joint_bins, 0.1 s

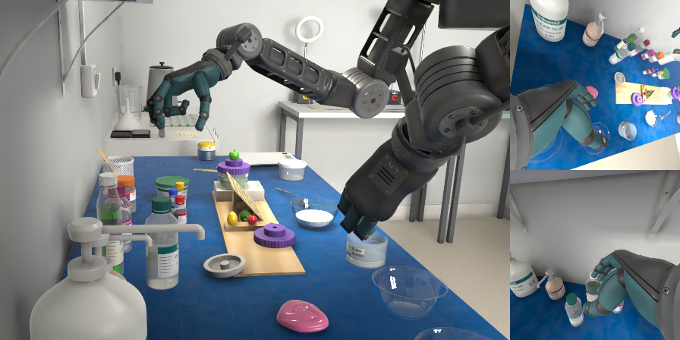R joints 14 13 -20 104 29 -60 34, 576 -62 273, 8 58 -81, 100 0 9, 54, tips 15 13 124, 23 81 125, 6 82 125, -10 40 66. L joints -4 87 -34 120 112 -38 41, 316 250 231, -43 -79 -44, -72 0 69, 66, tips 15 -6 125, 21 -87 125, 4 -87 125, -12 -88 122. Torso joints 493. Base. Camera 584 889 433, -15 -96 -25, -99 14 3

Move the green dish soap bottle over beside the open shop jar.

134 129 128 116 127 136 140 144 128 128 128 128 128 128 128 128 128 128 128 128 115 115 130 125 145 145 85 177 128 128 128 128 128 128 128 128 128 128 128 128 128 128 128 128
